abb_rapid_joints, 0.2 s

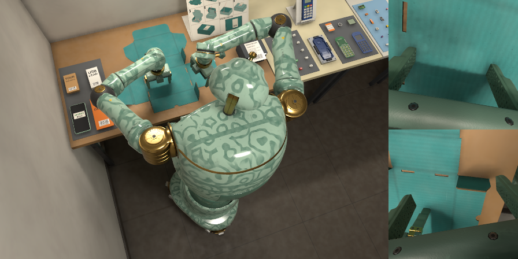R joints 110 21 -105 114 -119 90 -40, 423 -43 926, 11 1 -99, -95 -30 -11, 108. L joints 84 32 -93 95 105 -96 94, 500 137 815, 0 0 -100, 0 -100 0, 94. Torso joints 276. Base. Camera -213 252 2046, 32 -15 -93, -32 -95 4
T_ROB_R: MoveAbsJ [110.3,20.8,-104.8,114.5,-119.2,90.3,-40.3], vmax, fine, tool0;
T_ROB_R: g_MoveTo 107.7;
T_ROB_L: MoveAbsJ [84.5,31.6,-92.6,94.6,104.9,-96.4,93.8], vmax, fine, tool0;
T_ROB_L: g_MoveTo 94.4;
Set_torso [275.6];
Set_base [0.0,0.0,0.0];

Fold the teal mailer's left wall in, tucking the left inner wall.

T_ROB_R: MoveAbsJ [108.4,19.3,-103.2,116.3,-123.2,92.9,-28.4], vmax, fine, tool0;
T_ROB_L: MoveAbsJ [83.5,31.2,-92.9,93.5,103.8,-95.8,93.1], vmax, fine, tool0;
T_ROB_L: g_MoveTo 95.0;
